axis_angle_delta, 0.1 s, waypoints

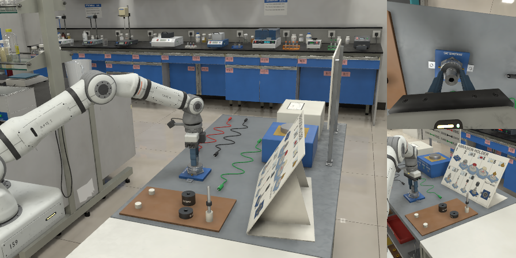R 475 587 62, 1 1 -100, -17 98 1, 40. Base. Camera 1007 -760 677, -35 88 -32, 93 36 -4

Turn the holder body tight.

position: 0.0 0.0 -0.1; rotation: -0.10 -0.02 -1.00 1.0; gripper: 1.8
